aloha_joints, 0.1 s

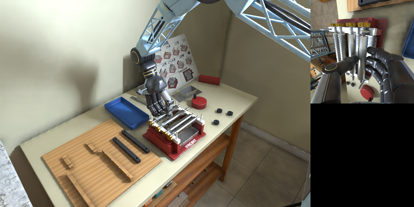R joints -4 59 -14 81 15 72 -4, 703 -37 100, -49 9 -87, 85 -16 -50, 20, tips 0 -23 175, 30 21 177, 0 20 178, -30 21 177. Torso joints 647. Base. Camera 274 586 697, 50 -64 -59, -80 -60 -3
[-0.075, 1.036, -0.249, 1.414, 0.267, 1.251, -0.076, 0.13, 0.000, -0.023, 0.175, 0.030, 0.021, 0.177, 0.000, 0.020, 0.178, -0.030, 0.021, 0.177, 0.647, 0.000, 0.000, 0.000]

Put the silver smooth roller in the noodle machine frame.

[-0.074, 1.037, -0.248, 1.414, 0.268, 1.250, -0.076, 0.14, 0.000, -0.023, 0.175, 0.030, 0.021, 0.178, 0.000, 0.021, 0.178, -0.030, 0.022, 0.177, 0.646, 0.000, 0.000, 0.000]
